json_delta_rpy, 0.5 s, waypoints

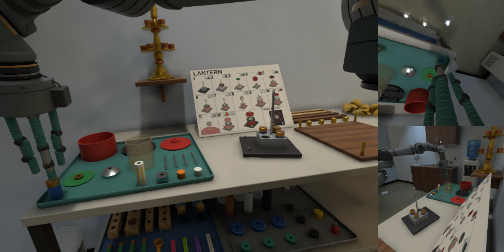R 740 194 93, 17 -4 -98, -25 97 -8, 42. Base. Camera 254 328 286, 55 -78 -30, -83 -55 -7

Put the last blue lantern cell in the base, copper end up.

{"arm": {"position": {"x": 0.3, "y": 2.8, "z": -34.4}}}
